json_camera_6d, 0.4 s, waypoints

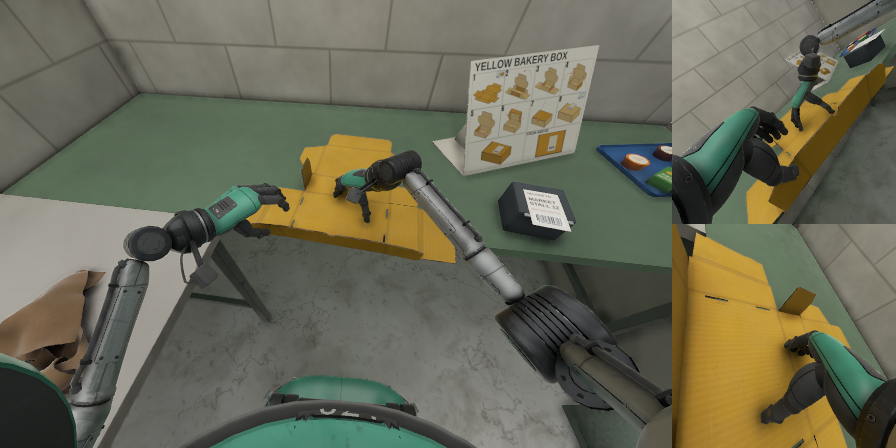R 41 -51 661, -1 59 81, -64 -62 45, 96, tips 15 -14 122, 21 106 124, 4 107 125, -13 107 122, -28 104 102. L -132 -10 520, 38 20 90, -57 82 6, 51, tips 14 -14 125, 21 -80 125, 4 -80 125, -12 -81 122, -27 -83 109. Base. Head 4 46. Camera 505, -1 -62 -79
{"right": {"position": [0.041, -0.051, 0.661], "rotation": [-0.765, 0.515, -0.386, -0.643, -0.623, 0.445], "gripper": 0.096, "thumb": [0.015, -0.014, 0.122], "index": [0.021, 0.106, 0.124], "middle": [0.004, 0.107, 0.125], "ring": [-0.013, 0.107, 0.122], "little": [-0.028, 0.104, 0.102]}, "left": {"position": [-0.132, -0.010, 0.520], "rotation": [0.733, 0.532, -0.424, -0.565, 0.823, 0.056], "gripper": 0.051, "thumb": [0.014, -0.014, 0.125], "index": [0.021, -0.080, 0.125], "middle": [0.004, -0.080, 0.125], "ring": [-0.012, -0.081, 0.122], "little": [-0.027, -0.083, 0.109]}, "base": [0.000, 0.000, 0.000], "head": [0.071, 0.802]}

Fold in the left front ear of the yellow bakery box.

{"right": {"position": [0.042, -0.038, 0.673], "rotation": [-0.769, 0.507, -0.389, -0.639, -0.621, 0.453], "gripper": 0.090, "thumb": [0.018, -0.008, 0.123], "index": [0.021, 0.106, 0.124], "middle": [0.004, 0.100, 0.127], "ring": [-0.013, 0.107, 0.122], "little": [-0.028, 0.104, 0.102]}, "left": {"position": [-0.166, -0.005, 0.558], "rotation": [0.762, 0.505, -0.405, -0.515, 0.852, 0.094], "gripper": 0.052, "thumb": [0.015, -0.013, 0.125], "index": [0.021, -0.080, 0.125], "middle": [0.004, -0.080, 0.125], "ring": [-0.012, -0.081, 0.122], "little": [-0.027, -0.083, 0.109]}, "base": [0.000, 0.000, 0.000], "head": [0.069, 0.802]}
